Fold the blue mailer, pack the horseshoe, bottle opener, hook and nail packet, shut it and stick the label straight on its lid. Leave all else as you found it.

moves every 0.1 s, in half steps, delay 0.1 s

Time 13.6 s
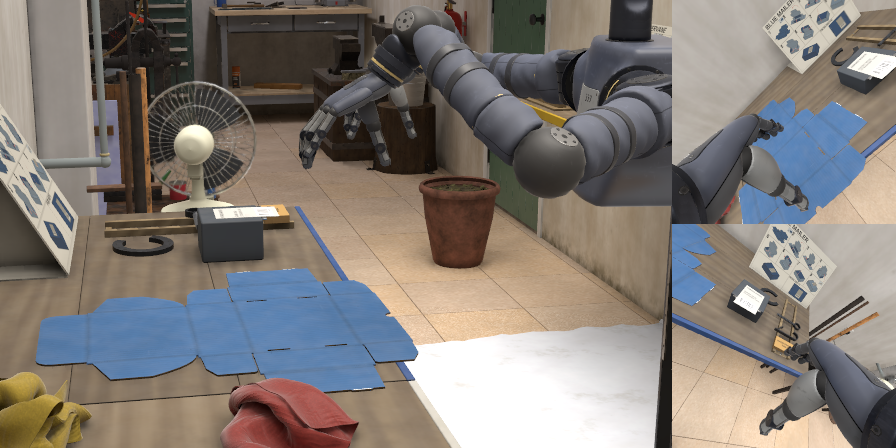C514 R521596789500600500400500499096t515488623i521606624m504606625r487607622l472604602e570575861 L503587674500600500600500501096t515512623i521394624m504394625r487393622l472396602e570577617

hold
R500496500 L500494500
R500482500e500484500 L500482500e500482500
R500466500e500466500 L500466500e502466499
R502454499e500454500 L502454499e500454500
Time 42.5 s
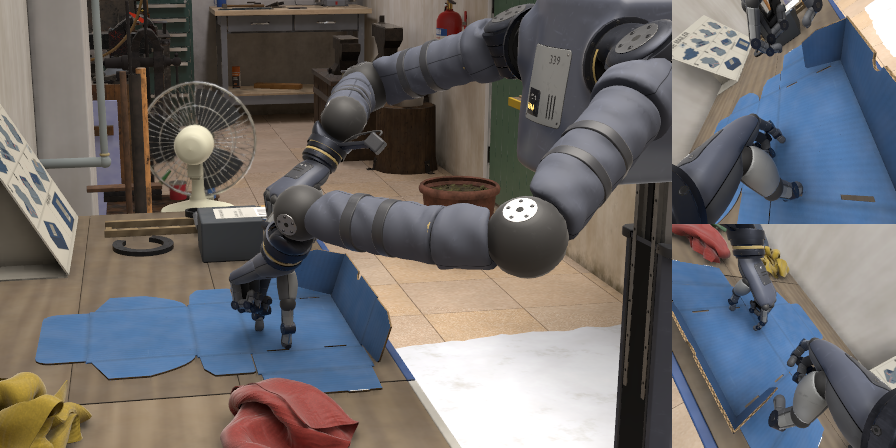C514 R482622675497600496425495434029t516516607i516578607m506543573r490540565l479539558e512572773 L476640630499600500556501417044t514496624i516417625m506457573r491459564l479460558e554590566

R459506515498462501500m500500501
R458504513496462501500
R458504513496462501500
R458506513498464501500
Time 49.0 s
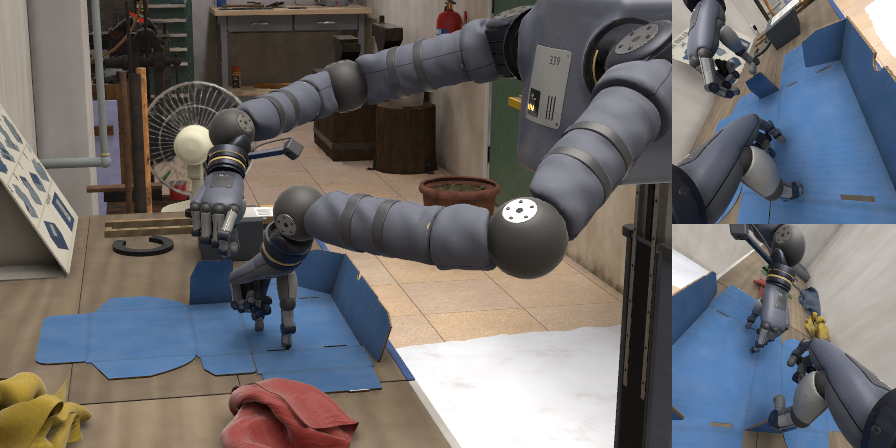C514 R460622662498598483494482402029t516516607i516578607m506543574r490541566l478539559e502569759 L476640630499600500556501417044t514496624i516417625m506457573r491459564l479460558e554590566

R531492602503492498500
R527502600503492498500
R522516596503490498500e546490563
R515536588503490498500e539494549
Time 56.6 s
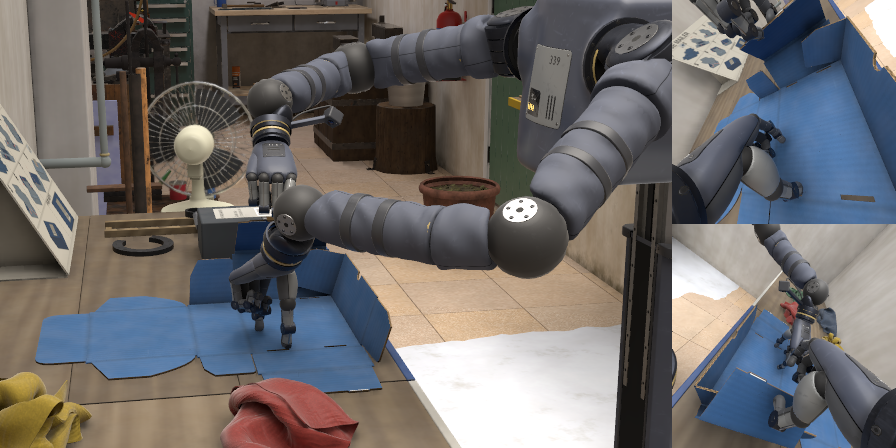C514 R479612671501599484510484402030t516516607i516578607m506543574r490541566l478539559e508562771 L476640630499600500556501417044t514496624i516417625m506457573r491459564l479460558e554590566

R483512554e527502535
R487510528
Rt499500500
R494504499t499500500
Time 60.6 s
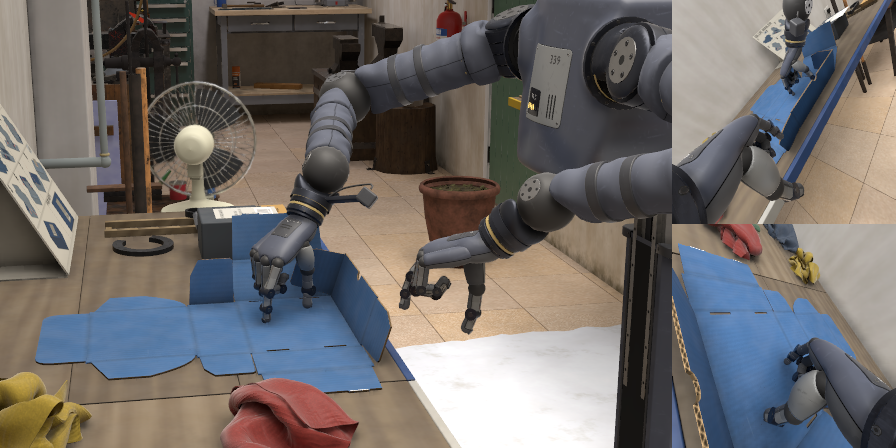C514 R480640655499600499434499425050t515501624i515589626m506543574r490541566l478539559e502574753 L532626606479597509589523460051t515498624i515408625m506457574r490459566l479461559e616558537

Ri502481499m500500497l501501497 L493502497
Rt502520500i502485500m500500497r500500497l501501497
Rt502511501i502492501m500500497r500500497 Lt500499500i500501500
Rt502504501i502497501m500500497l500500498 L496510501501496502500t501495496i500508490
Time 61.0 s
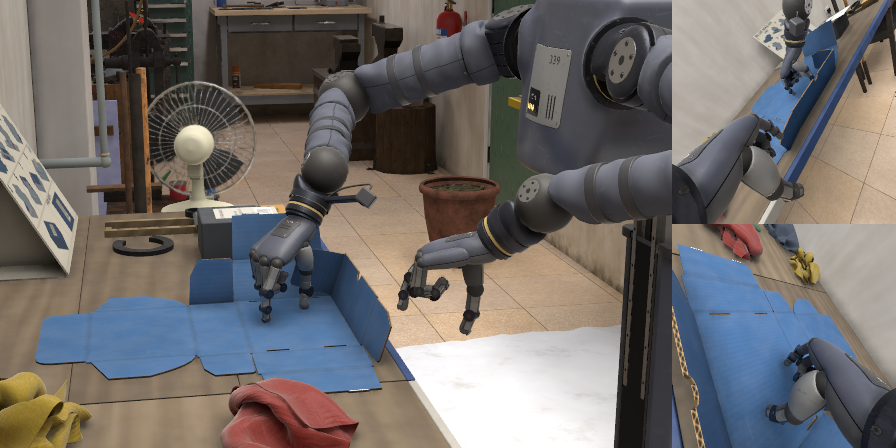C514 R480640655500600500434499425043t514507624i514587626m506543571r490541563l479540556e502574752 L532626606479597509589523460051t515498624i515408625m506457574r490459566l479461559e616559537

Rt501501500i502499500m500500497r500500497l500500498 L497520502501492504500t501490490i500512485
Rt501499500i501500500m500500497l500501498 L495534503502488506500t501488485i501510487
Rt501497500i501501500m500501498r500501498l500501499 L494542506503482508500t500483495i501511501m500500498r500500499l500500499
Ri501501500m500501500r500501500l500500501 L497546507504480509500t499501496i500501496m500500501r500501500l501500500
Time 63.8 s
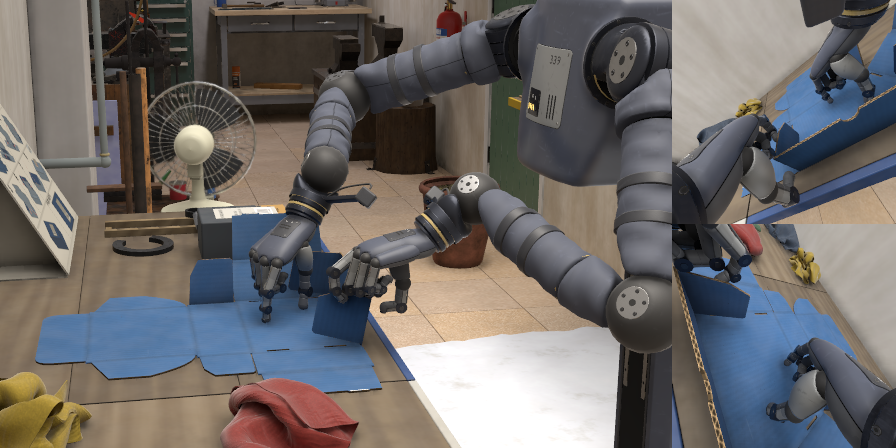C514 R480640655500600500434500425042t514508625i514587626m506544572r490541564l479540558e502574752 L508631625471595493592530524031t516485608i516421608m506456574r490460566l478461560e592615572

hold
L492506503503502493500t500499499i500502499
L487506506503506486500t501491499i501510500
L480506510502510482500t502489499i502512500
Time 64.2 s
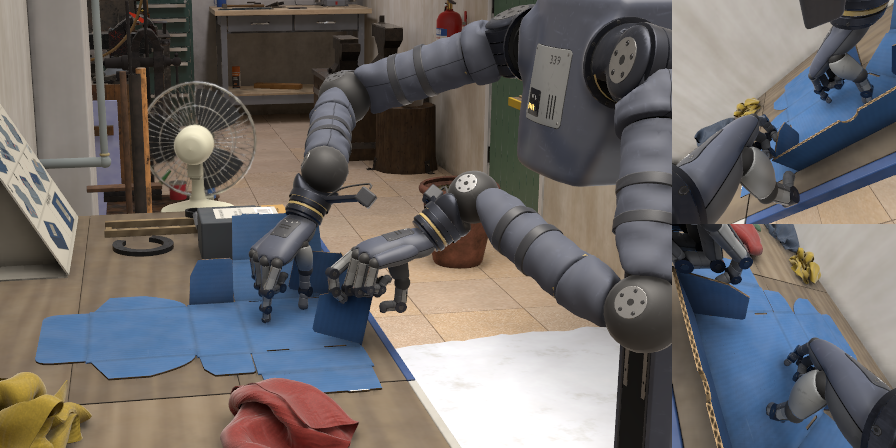C514 R480640655500600500434500425042t514508625i514587626m506544572r490541564l479540558e502574752 L508631626473596494593528523030t516484607i516422608m506457573r490460566l478461560e591615572

L477506513505512478500t502489499i502512500
L480506513505510478500t500497499i500501498
L480506510505510478500t500495497i501507495m500500499r500499498l501499498
L482506509504510481500t501485493i503516490m500500497r500500497
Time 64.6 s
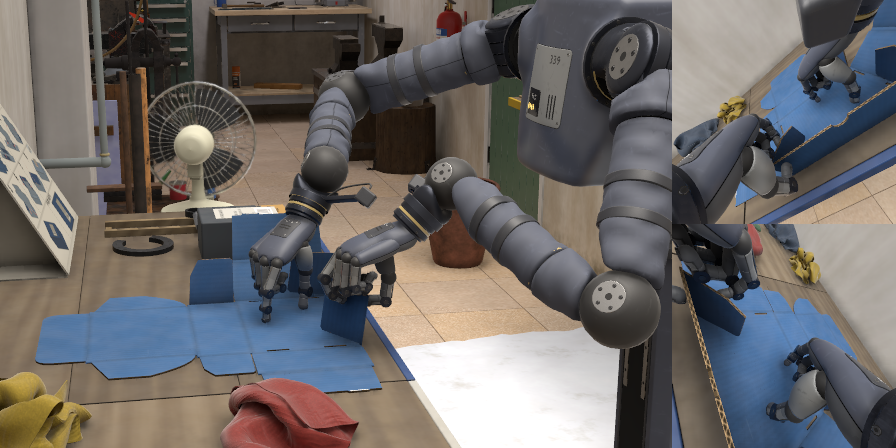C514 R480640655500600500434500425042t514508625i514587626m506544572r490541564l479540558e502574752 L505631628487599498598513516014t517474606i517432607m506457573r490460566l478461560e584614573

L484506508503508483500t503476489i505523487l501499497
L488504508502506489500i503516492m500500497r500500497
L489502509500506493500t505476488i502511498m500500497r500500497l501500498
L490504511501506497500t504480490i501509500m500500497l500500498
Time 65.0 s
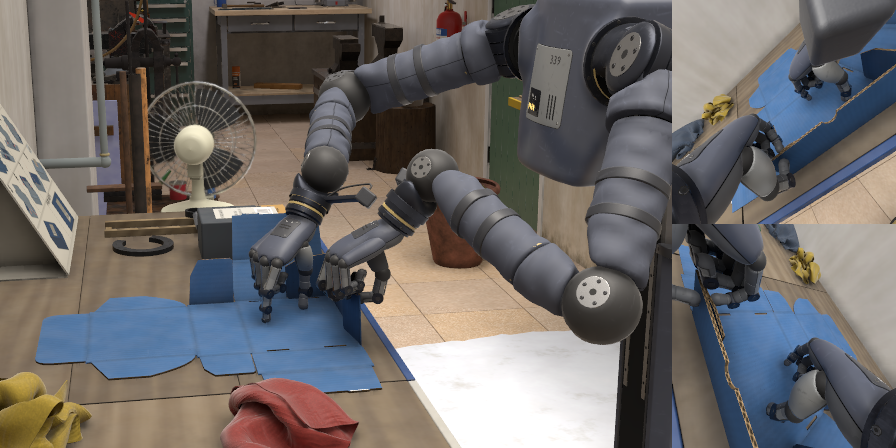C514 R480640655499600500434500425042t514508625i514587626m506544572r490541564l479540558e502574752 L505632629497600500599503511002t516467605i520446600m506456569r490460562l479460557e579613574

L492506513t503484491i500506501m500500497r500500497l500500498
L490508511500504500500t503489493i500503501m500500497l500500498
Lt503494495i499500500m500500497r500499497l500499498
Lt503499498i499497501m500500497r500499497l500499498
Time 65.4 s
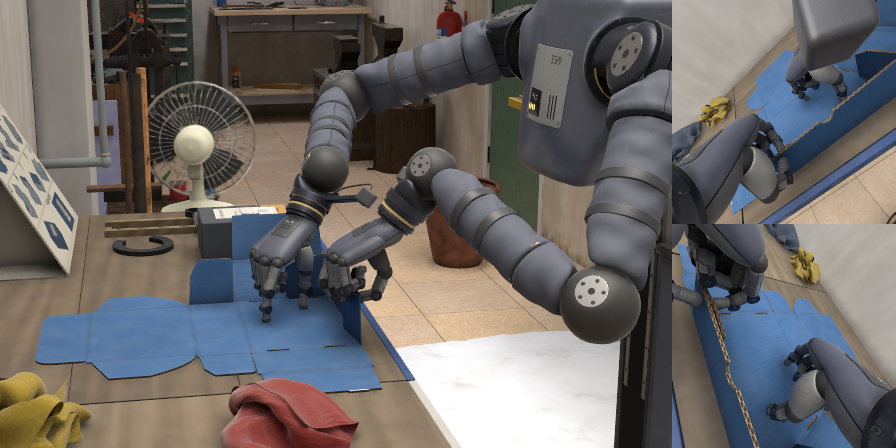C514 R480640655499600500434500425042t513508625i513587626m506544572r490541564l479540558e502574752 L505631630498600500600502509000t516465605i519445605m506456566r490460560l478460554e578613574

Lt502501499i499496502m500500497l500499498
Lt501501500m500499499
Lt499500500i500501499m500500501r500500501l500500501
L492502498
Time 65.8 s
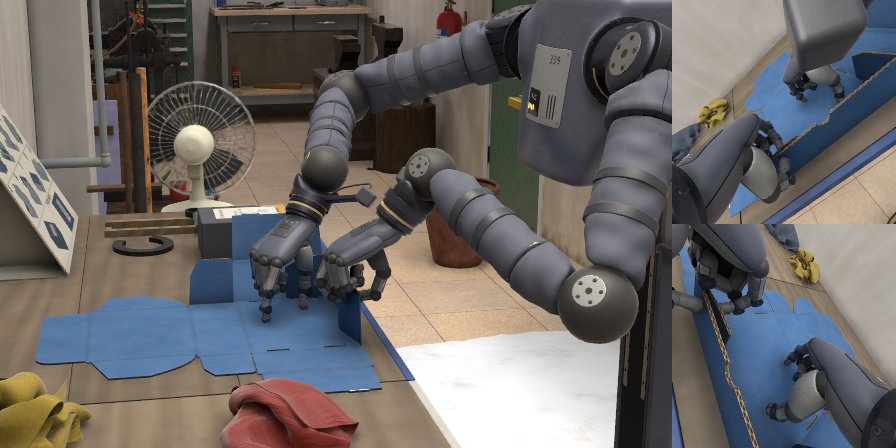C514 R480640655500600500434500425042t514508625i514587626m506544572r490541564l479540558e502574752 L504632631498600500600502508003t518466605i518440607m506456563r490459557l478459552e578613575

Lt499501500i500501498
Lt499503500i500499499
Lt500504501i500497499
Lt499512501i498487501m500501505r500500502l500500502
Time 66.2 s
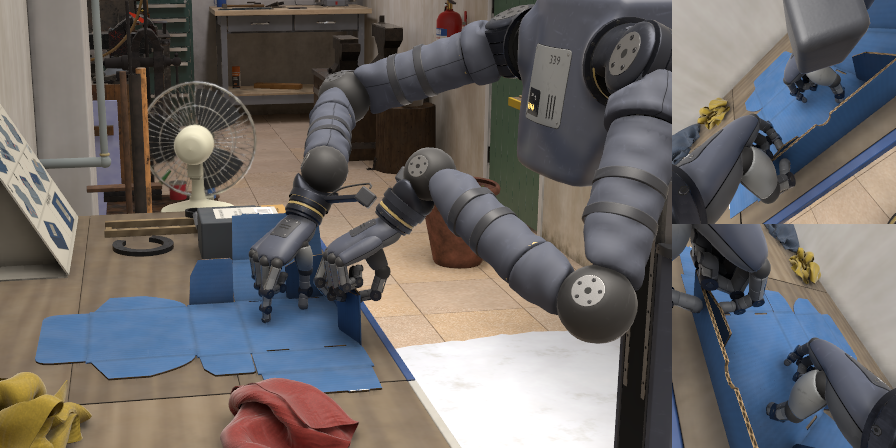C514 R480640655500600500434500425042t514508625i514587626m506544572r490541564l479540558e502574752 L504632631498600500600502508005t517468605i518441606m506456564r490459558l478459553e577613575

Lt497518502i497478501m500500506
L494504499t496518501i497478501m500500506r500501506l501502503
Lt499510499i499490500m500500506l501502503
L494504499t501501499i500500501r500500504l501500502
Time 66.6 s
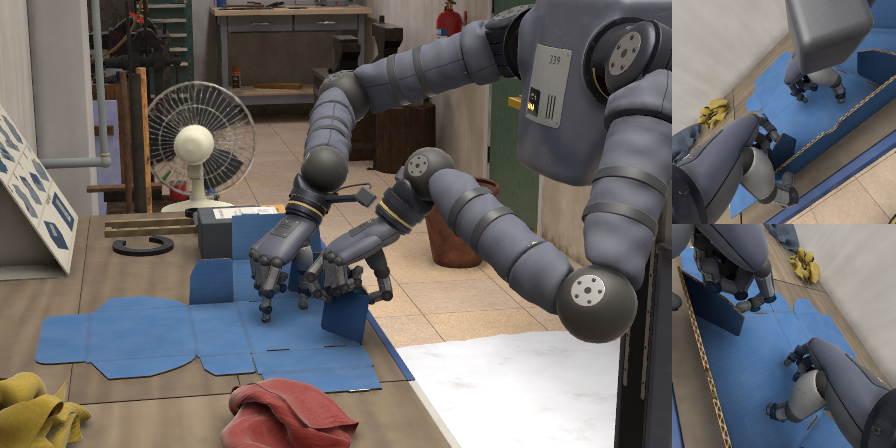C514 R480640655500600500434500425042t514508625i514587626m506544572r490541564l479540558e502574752 L504632631497600500600503508031t515485607i516421607m506456569r490460561l478460555e577613575

L492502498t502497499i501504501m500500505r500500502l500500502
L489496498m500499504r500500502l500500502
L484470494502506499500i500502500m500499504r500500501e476484489
L475446488502512499500m500499501
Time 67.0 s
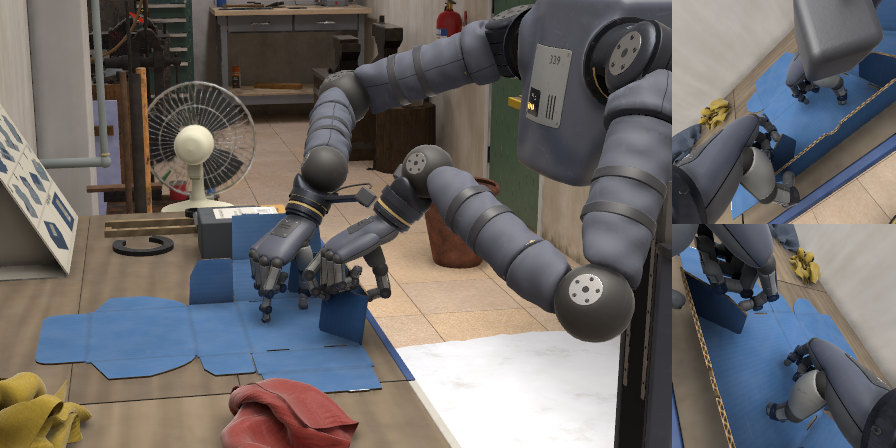C514 R480640655500600500434500425042t514508625i514587626m506544572r490541564l479540558e502574752 L503630631498600500600502508031t516485607i516421608m506457575r490460566l478461559e577612575

L471456481500522500500m500500499
L470482476501530502500
L470500472502534503500
L469504470502536503500
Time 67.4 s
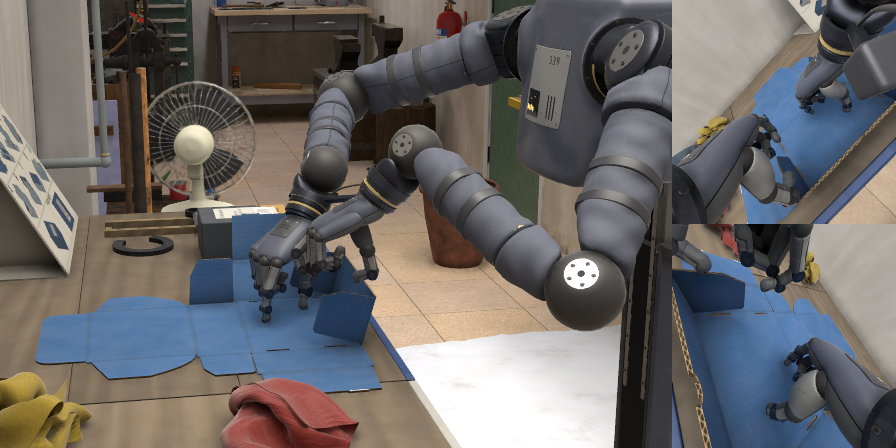C514 R480640655500600500434500425042t514508625i514587626m506544572r490541564l479540558e502574752 L498622627497600501599503490030t516484607i516422608m506456575r490460566l478461559e572607569

L469504470503538501500
L469504470503538501500
L469504470502536503500
L469506470502536503500
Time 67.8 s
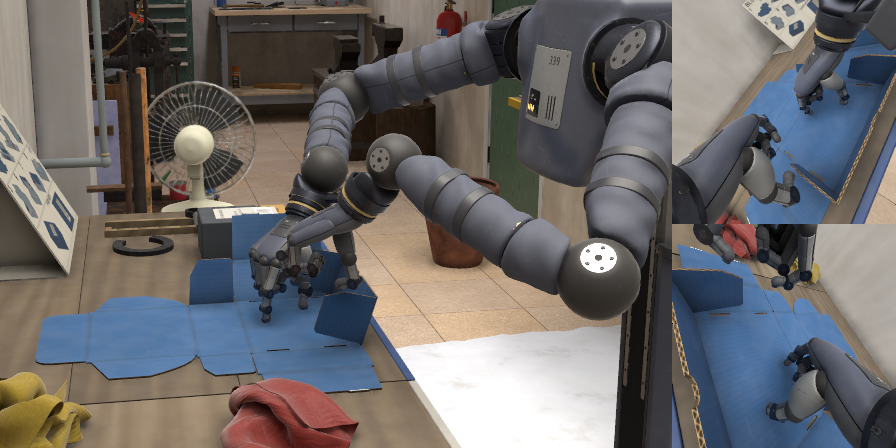C514 R480640655500600500434500425042t514508625i514587626m506544572r490541564l479540558e502574752 L492622621496600503593505463030t516484607i516422608m506456575r490460566l478461559e574601562

L468506473503538501500
L467504471503538501500
L470506472502538503500
L470506472502538503500
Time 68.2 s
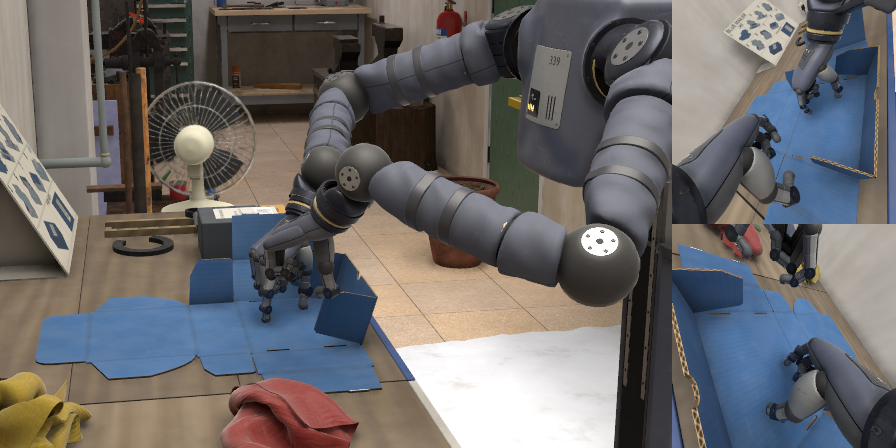C514 R480640655500600500434500425042t514508625i514587626m506544572r490541564l479540558e502574752 L487623616496600506581507442030t516484607i516422608m506456575r490460566l478461559e573596558

L469506470502538503500
L467506471501538502500
L467506471501536502500
L468506473501536502500
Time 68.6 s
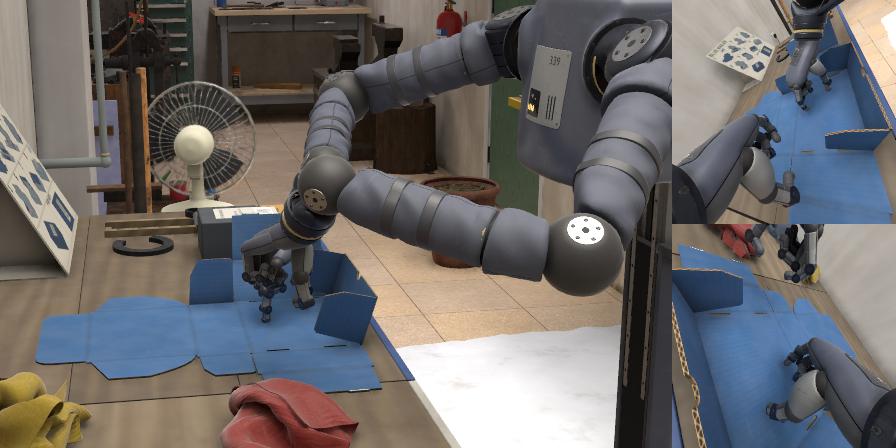C514 R480640655500600500434500425042t514508625i514587626m506544572r490541564l479540558e502574752 L481623610495599509559510420030t516484607i516422608m506456575r490460566l478461559e568593558

L470508472501536502500
L469512475501532502500
L466522477501530502500
L463534476501526502500
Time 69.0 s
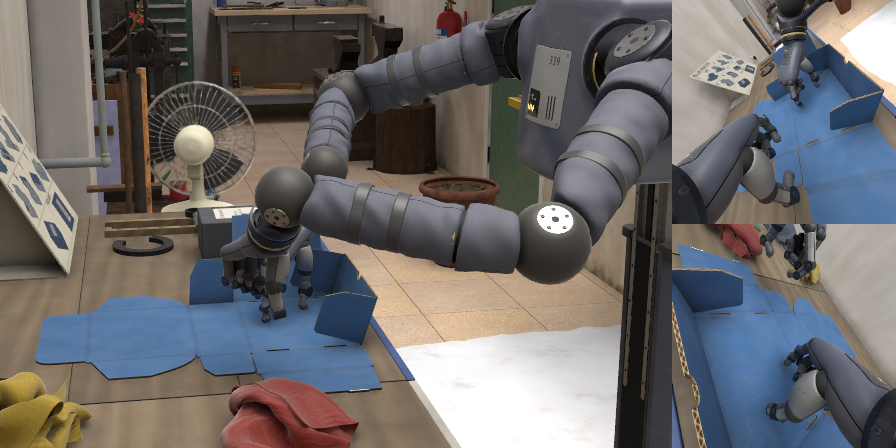C514 R480640655500600500434500425042t514508625i514587626m506544572r490541564l479540558e502574752 L475625604496599511537512408030t516484607i516422608m506456575r490460566l478461559e560590562

L456558481500518500500
L452580486500510500500
L464580492
L479566497498502501500
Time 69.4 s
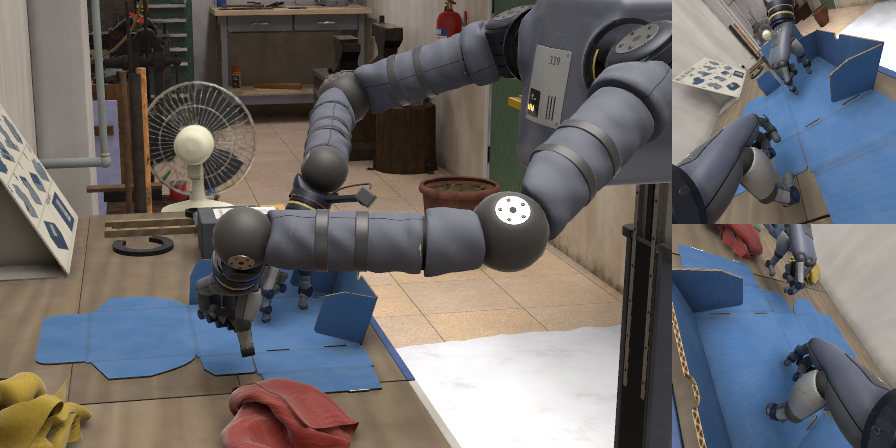C514 R480640655500600500434500425042t514508625i514587626m506544572r490541564l479540558e502574752 L467637601497599513525513404030t516484607i516422608m506456575r490460566l478461559e549589571

R504542509 L490544499
L494526502
L493512504
L492506510
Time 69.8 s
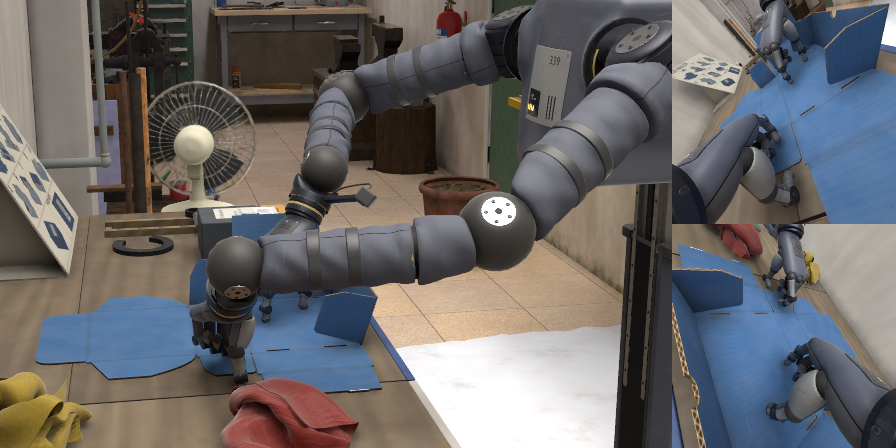C514 R480640655500600500434500425042t514508625i514587626m506544572r490541564l479540558e502574752 L465644602496599512525512404030t516484607i516422608m506456575r490460566l478461559e546590575

L493506514
L493506514
L494504509
Lt500499500
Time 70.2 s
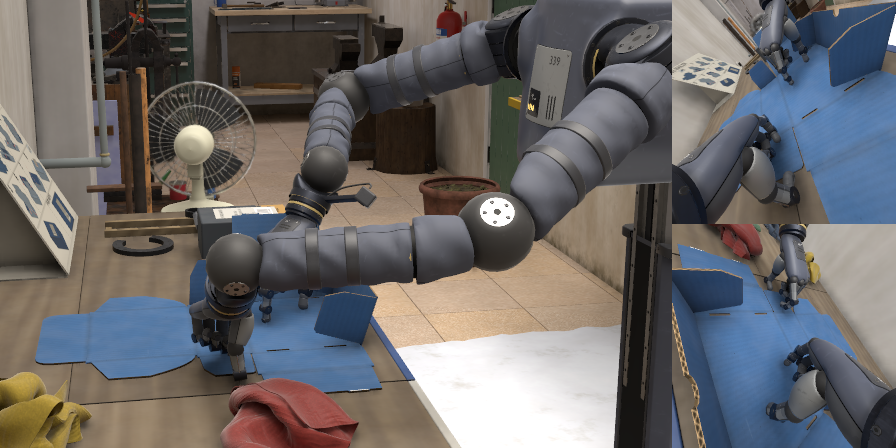C514 R480640655500600500434500425042t514508625i514587626m506544572r490541564l479540558e502574752 L465644604496599511525512404031t516485607i516422608m506456575r490460566l478461559e546591576

L494500506
L496494505
L496490505t500498499
L494488506
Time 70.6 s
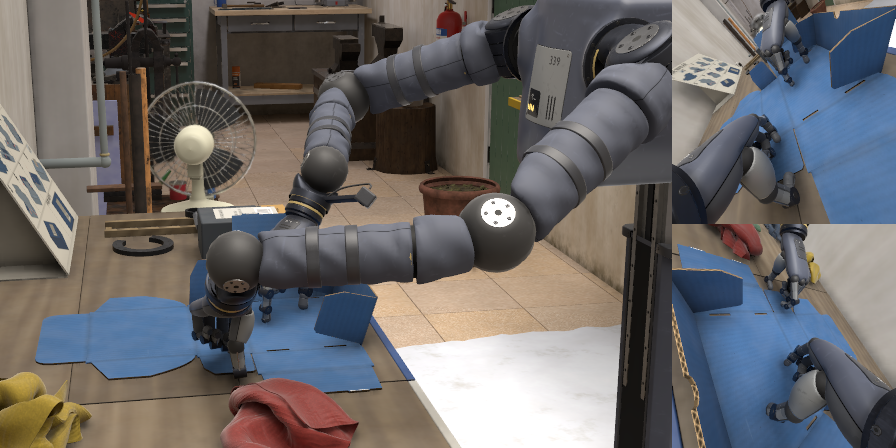C514 R480640655500600500434500425042t514508625i514587626m506544572r490541564l479540558e502574752 L465643604496599512525512404031t516485608i516422608m506456575r490460566l478461559e546591576

L493484507t500497499
L493478512
L490468521t500497498
L488458532
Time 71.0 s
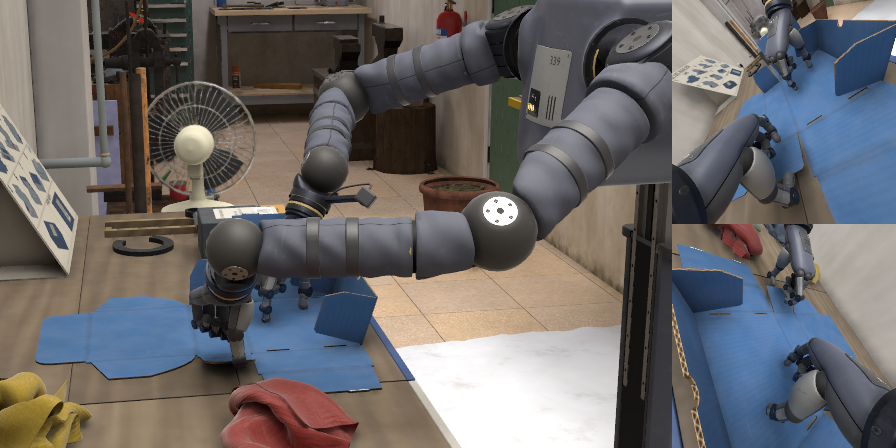C514 R480640655499600500434500425042t514508625i514587626m506544572r490541564l479540558e502574752 L465639605496599511525512404031t515486608i516422608m506456575r490460566l478461559e546590575

L486456548t500496498e491488501
L485464558t500496498e487490506
L483480569t500496498
L481496573
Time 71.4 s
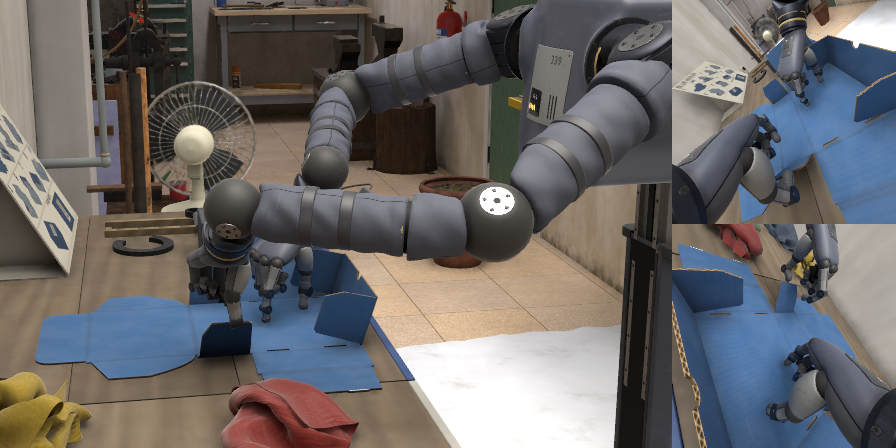C514 R480640655499600500434500425042t514508625i513587626m506544572r490541564l479540558e502574752 L463628613496599511525512404029t516483606i516422608m506456575r490460566l478461559e545587574

L479516574503492498500
L478530569506484498500t500502501
L479544559508474502500t500504501
L480552549511468502500t500505501
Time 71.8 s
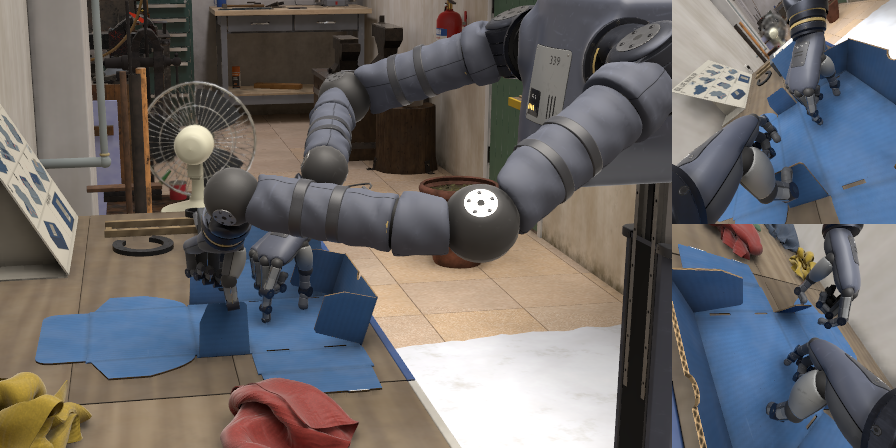C514 R480640655500600500434500425042t514509625i514588626m506544572r490541564l479540558e502574752 L460629627495599512530513406025t516479605i516422608m506456575r490460566l478461559e542589580

L483548535509474503500
L486542523506484501500t500503501
L490528511503492501500t500502500
hold
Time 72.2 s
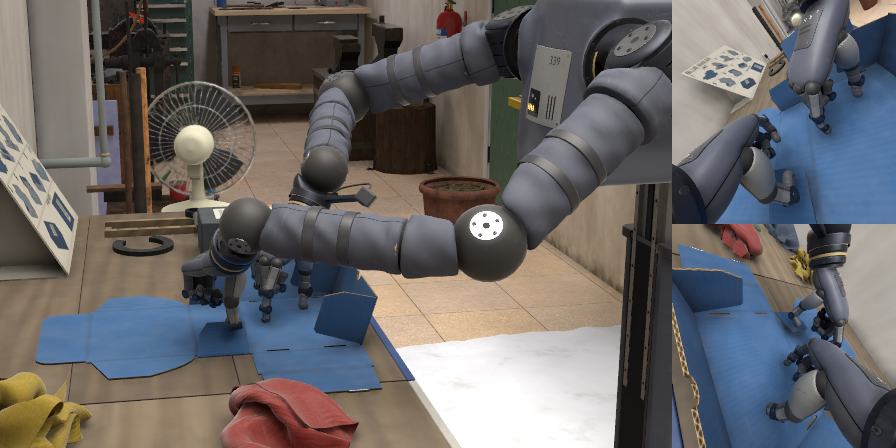C514 R480640655500600500434500425042t514508625i514587626m506544572r490541564l479540558e502574752 L458639636491598517547519414030t516484607i516422608m506456575r490460566l478461559e545596584

hold
hold
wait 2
L496506498
L497508499
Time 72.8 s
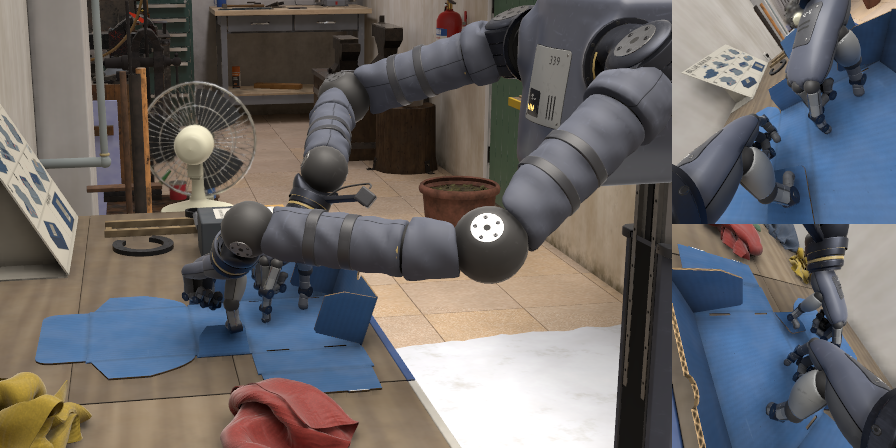C514 R480640655500600500434500425042t514508625i514587626m506544572r490541564l479540558e502574752 L457639636491598517547519414030t516484607i516422608m506456575r490460566l478461559e546597584

hold
hold
hold
L496484498t501492499i501505500
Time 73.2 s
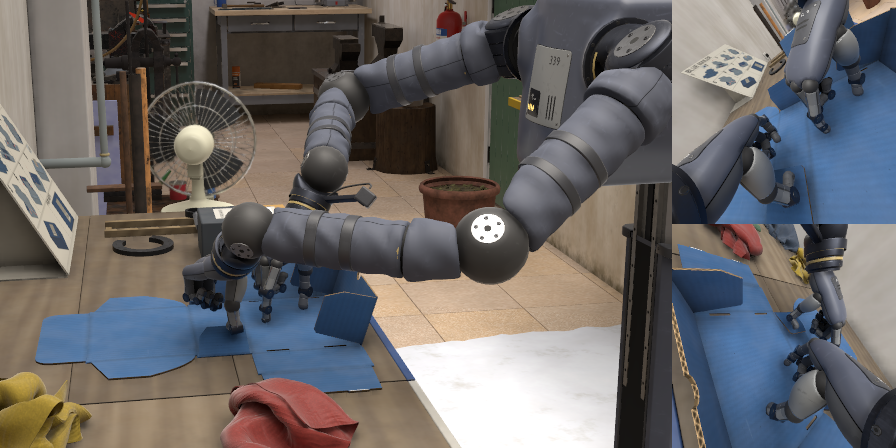C514 R480640655500600500434500425042t514508625i514587626m506544572r490541564l479540558e502574752 L458639636491598517547519414030t516484607i516422608m506456575r490460566l478461559e546597584

L496462493t501490499
L495442489498502501500t501495500i501505500
L498438482497504499500t500499500i500505500e492468474
L501456461490512499500t500501500i500505500
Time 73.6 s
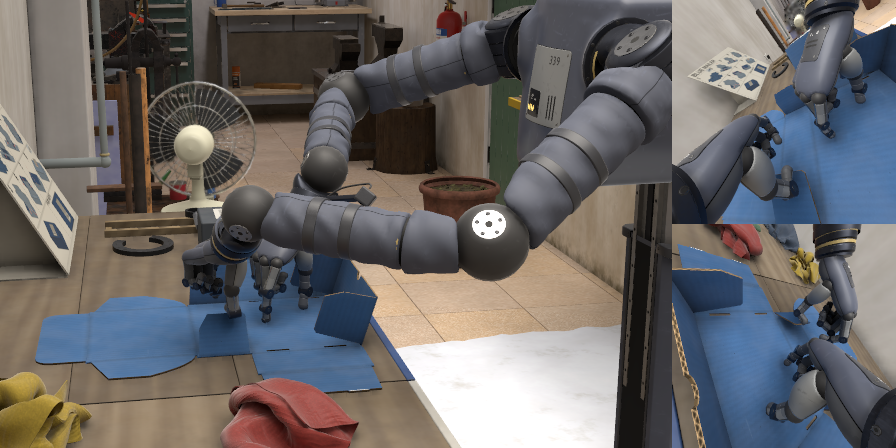C514 R480640655500600500434500425042t514508625i514587626m506544572r490541564l479540558e502574752 L458632635490598517547519414020t517477606i517427608m506456575r490460566l478461559e545595582

L501480440484522501500t500499500
L502498427481526500500t500497500
L502502427480526499500t500498499i500503499m500500499
L502504437483522499500t501491497i502510496m500500497r500499498l501500498
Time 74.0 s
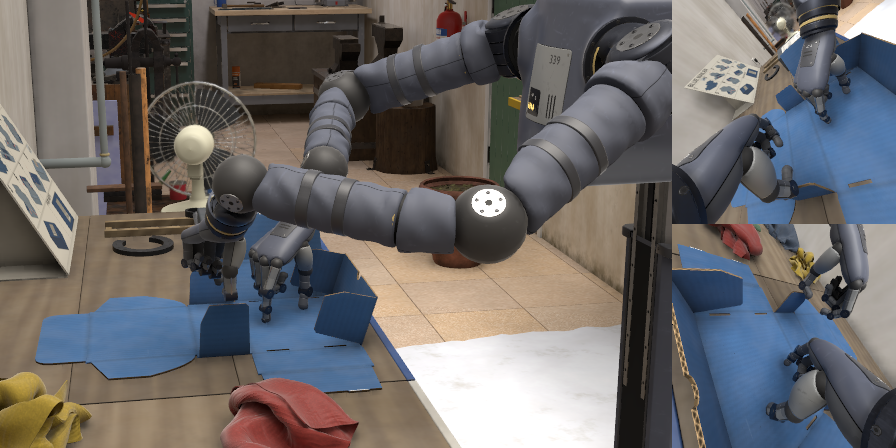C514 R480640655500600500434500425042t514508625i514587626m506544572r490541564l479540558e502574752 L459625625491599509537512408018t517477606i517431608m506456575r490460566l478461559e544588577

L500504452486518500500t500499499i500502499m500500499r500499500l501500500
L498504475492510498500t500500501i499497501m500500501r500500501
L495502492t500503502
Ll500500501
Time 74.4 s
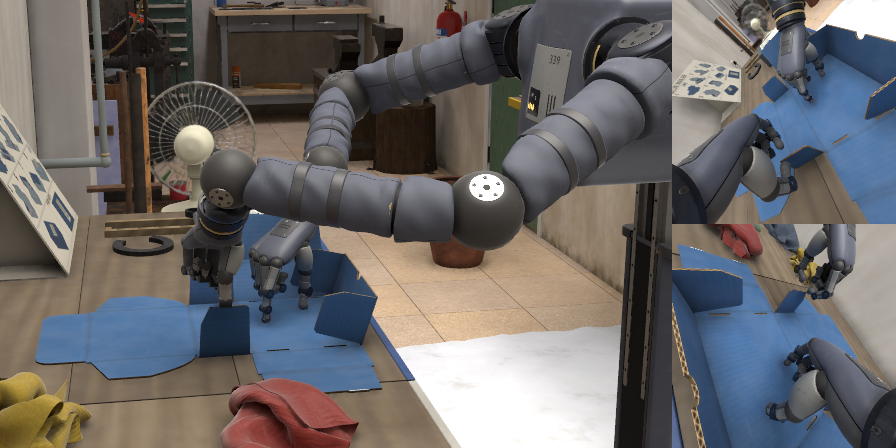C514 R480640655500600500434500425042t514508625i514587626m506544572r490541564l479540558e502574752 L460625613491600499522501402012t517473605i518435606m506456573r490459566l479461559e542583575

hold
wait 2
L496514501
L496524501
L494534499
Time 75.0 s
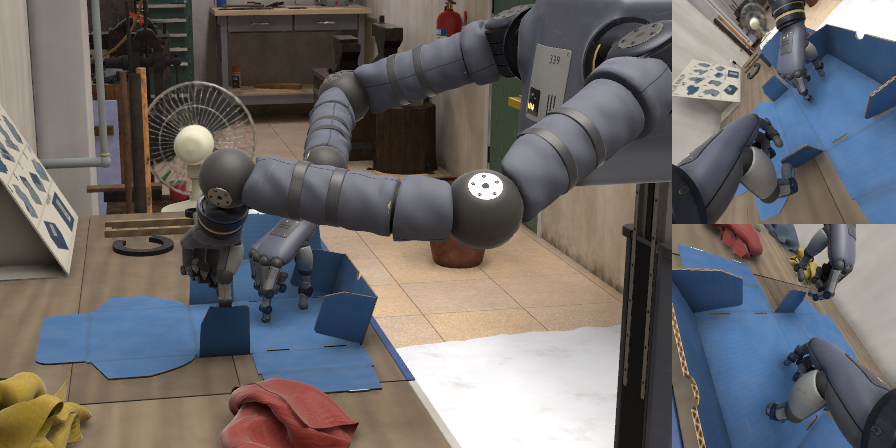C514 R480640655500600500434500425042t514508625i514587626m506544572r490541564l479540558e502574752 L460625613491600498522500402015t517474607i517432608m506456574r490460566l479461560e542584575

L493536500
L494534502
L496528501
L494518499
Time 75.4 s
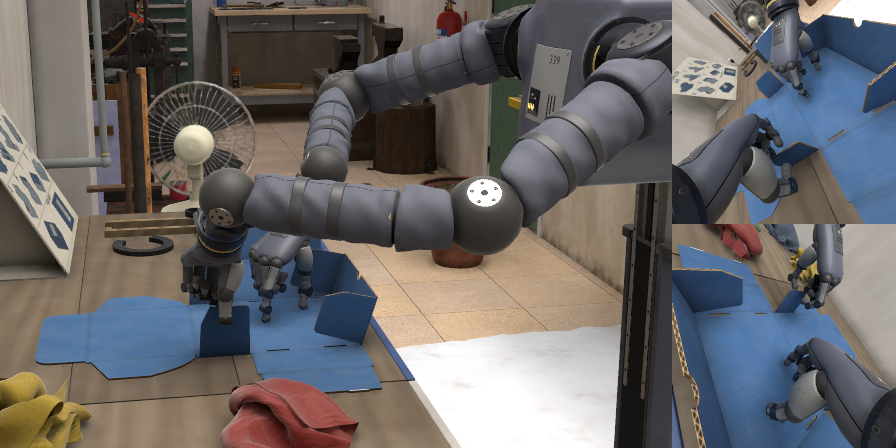C514 R480640655500600500434500425042t514508625i514587626m506544572r490541564l479540558e502574752 L460632613491600499522500402015t517474607i517432608m506456574r490460566l479461560e542586577

hold
hold
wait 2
Lt500496500i500504500
Lt501495500i501505500
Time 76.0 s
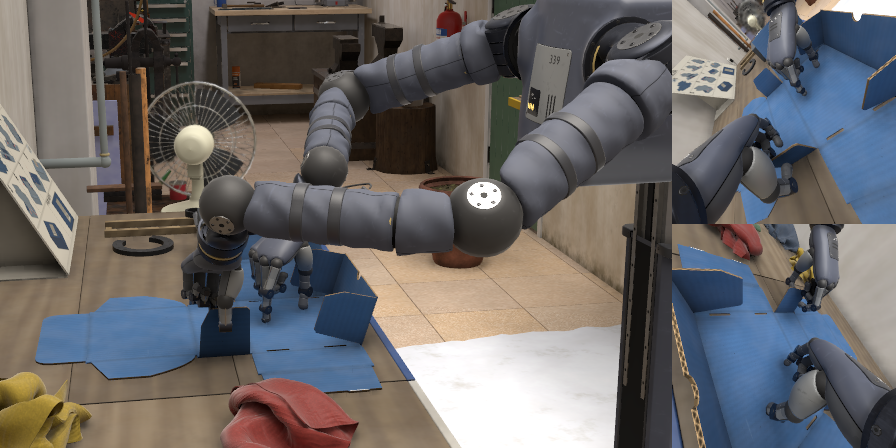C514 R480640655500600500434500425042t514508625i514587626m506544572r490541564l479540558e502574752 L460633613491600498522500403015t517474607i517432608m506456574r490460566l479461560e542586577

hold
Li500505500
Lt500499500i500505500
Lt499499500i500505500
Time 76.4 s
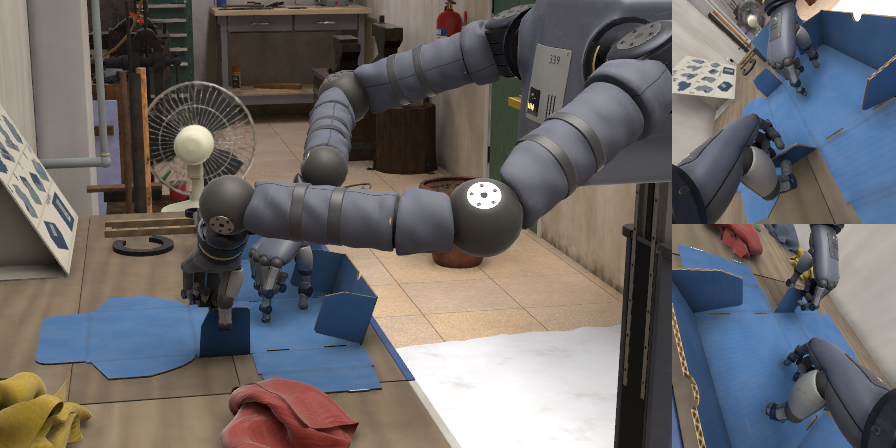C514 R480640655500600500434500425042t514508625i514587626m506544572r490541564l479540558e502574752 L460633613491600498522500403008t518469607i518437608m506456574r490460566l479461560e542586577

Lt500498500i501505500
Lt500496500i501505500
Li501505500
Lt500496500i500505500
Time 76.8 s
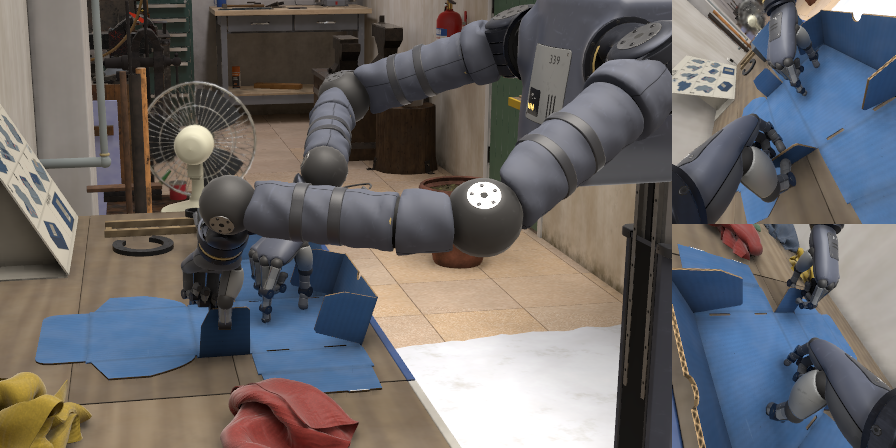C514 R480640655500600500434500425042t514508625i514587626m506544572r490541564l479540558e502574752 L460633613491600498522500403002t518467607i519443608m506456574r490460566l479461560e542586577

Lt500499500i500504500
Lt501495496i501505496m500500499r500500499l500500499
Lt502485490i503513490m500500497r500500497l500500497
Lt503476482i505520482
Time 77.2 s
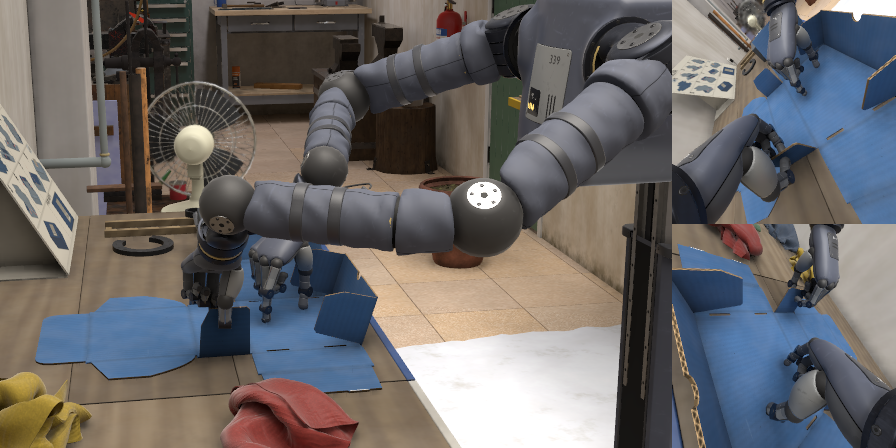C514 R480640655500600500434500425042t514508625i514587626m506544572r490541564l479540558e502574752 L460633613491600498522500403000t518465607i519448607m506456574r490460566l479461560e542586577

Lt504474480i506522480m500500497r500500497
Lt504473480i506524480m500500497r500500497l501499498
Lm500500497r500500497l501499498
L497502499498500501500i506524479m500500497r500500497l501499498
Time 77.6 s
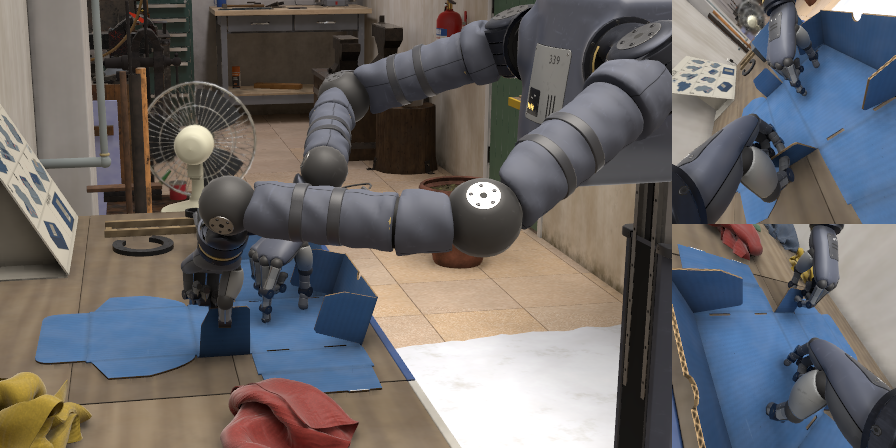C514 R480640655500600500434500425042t514508625i514587626m506544572r490541564l479540558e502574752 L460633613491600499522501402000t518463605i519449607m506455572r490460563l479460556e542586577

L504500499498500508500t504473479i506524478m500500497r500500497l500500498
L514496500497498517500
L527492504495498525500t504473478m500500497r500499497l500500498
L539492508494500530500
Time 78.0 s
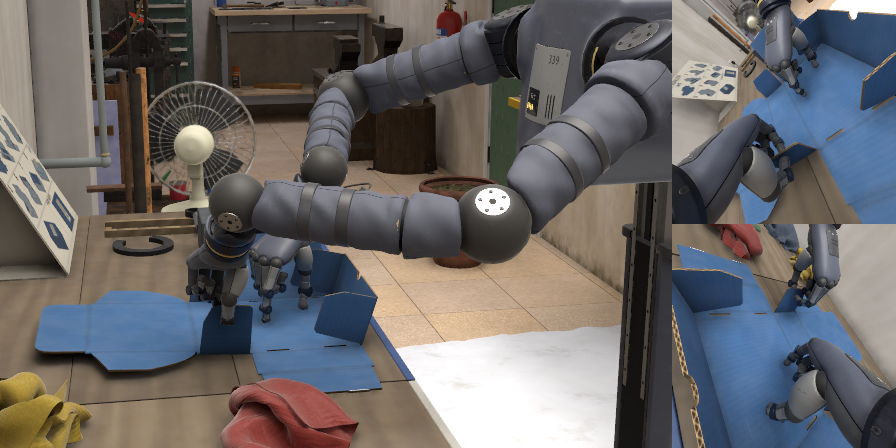C514 R480640655500600500434500425042t514508625i514587626m506544572r490541564l479540558e502574752 L461632614484599497522501402000t518463606i519449607m506454569r490460559l479460554e546589574

L545496511493500533500
L548500511493500533500m500500497r499499499l500499499e577522454
L548506514494500535500e578520458
L547516517494500535500
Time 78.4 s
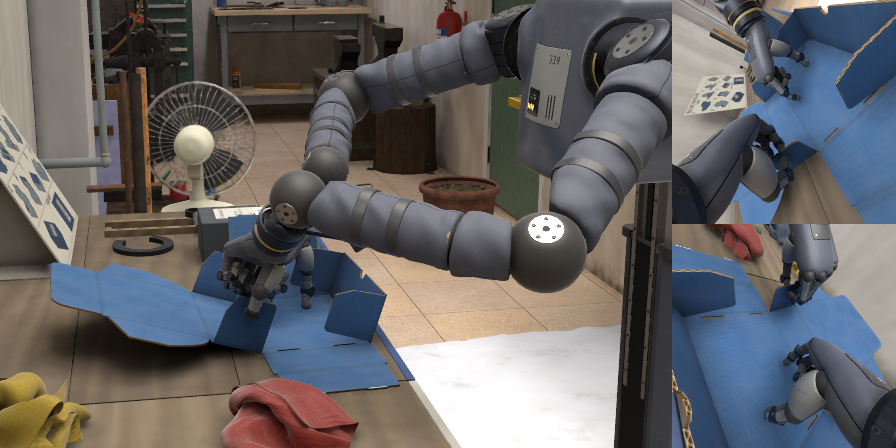C514 R480640654499600499434499425048t514503625i515587626m506544572r490541564l479540558e502574752 L469630615461592492522501402000t518463607i519449608m506453567r490459557l479459552e561594564

L548528514493500533500i506524476m500501499r500499499l500499499
L546538513494502530500
L538544511495502525500
L525544510497500517500m500502500r500499499
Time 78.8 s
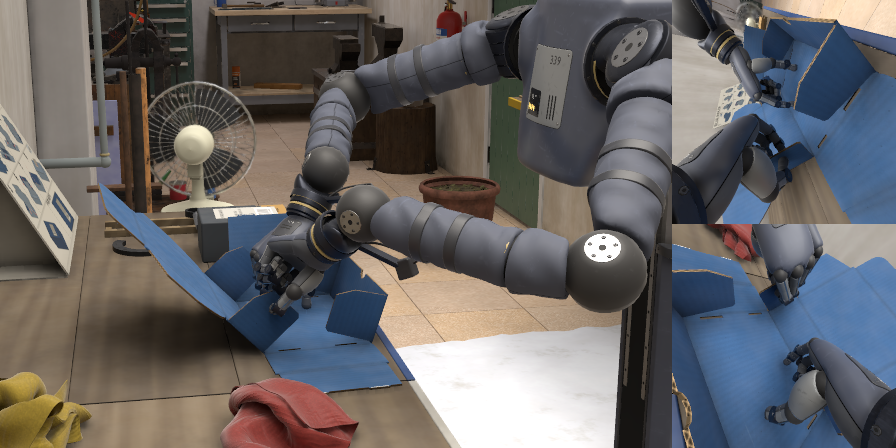C514 R481640655500600499434499425047t514503625i515588626m506544572r490541564l479540558e502574752 L477630617437576488522503402000t515463607i519449608m506452564r490458556l478458551e577598558

L512540507497500507500
L502534503
Li506522477m500502500
hold
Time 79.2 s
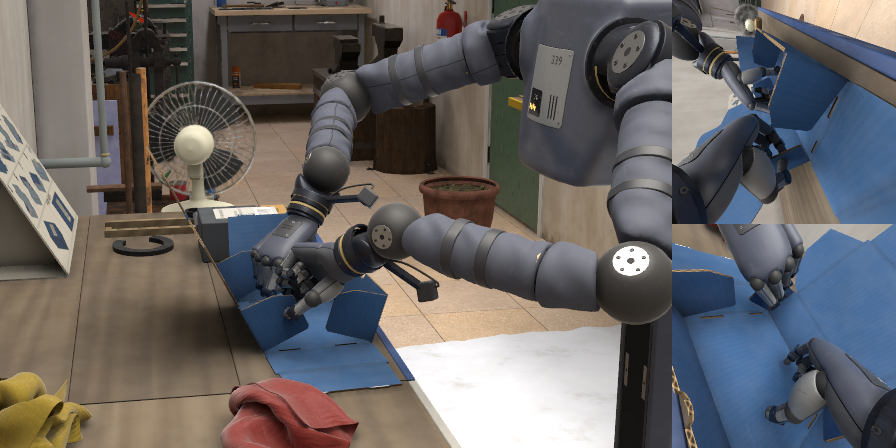C514 R481640655500600500434499425047t514504625i515589626m506544572r490541564l479540558e502574752 L481631618428568486522503402000t514464607i520451608m507453563r490457556l478458551e583601558

hold
L500528500503496493500
L504526499503490493500
L511528502501490494500
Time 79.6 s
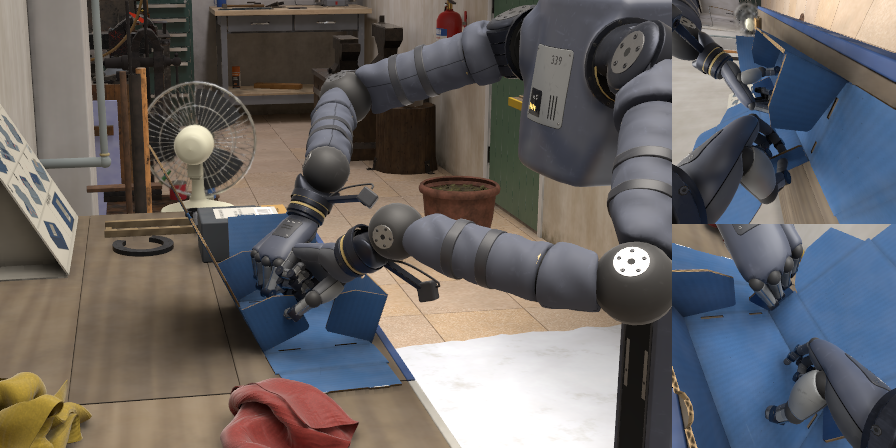C514 R481640655500600500434499425047t514504625i515589626m506544572r490541564l479540558e502574752 L481632618429569485523503403000t514464607i520450608m507453562r490457556l478458551e584601558

L515530505501494494500
L515530505501496494500
L512528504
hold
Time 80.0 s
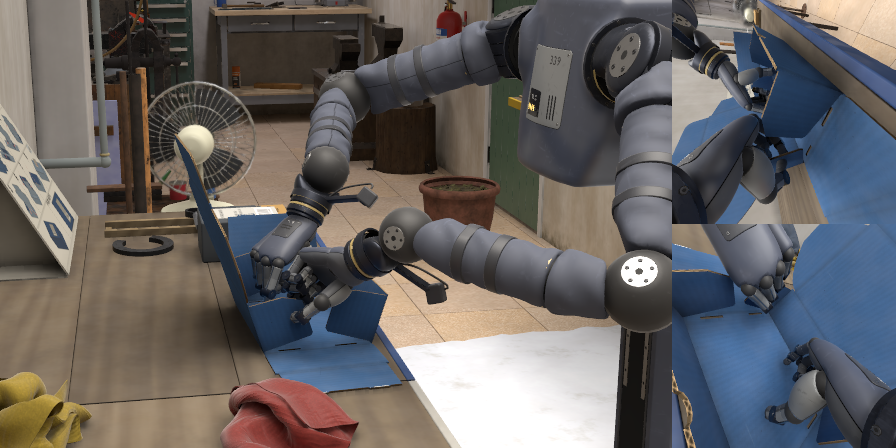C514 R481640655500600499434499425047t514504625i515588626m506544572r490541564l479540558e502574752 L483633618430569482528503404000t512464607i520451607m507454561r490457556l478458551e587604560

Lt511471476i506522478
hold
hold
L501520502502498492500
L499518503502494492500
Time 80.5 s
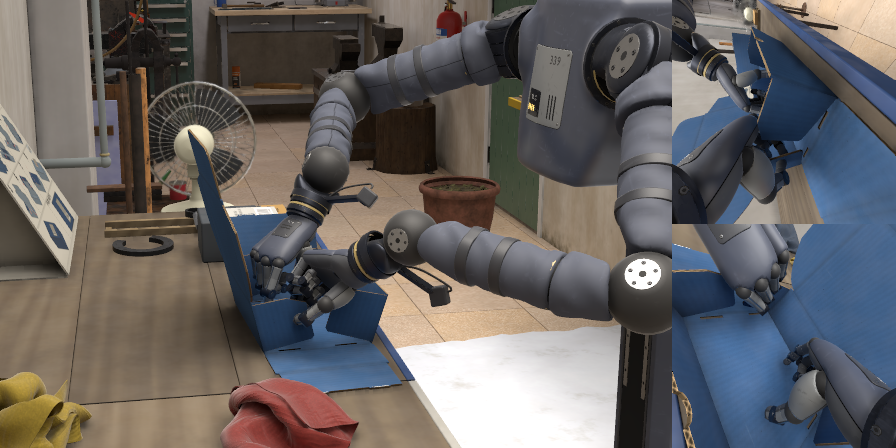C514 R481640655500600499434499425047t514504625i515588626m506544572r490541564l479540558e502574752 L484634619430569481528503404000t511464607i520451607m507454561r490457556l478458551e588605560

L499518506502490492500
L497518507502488492500
L498518508503488493500
R499536510 L498518508503488493500
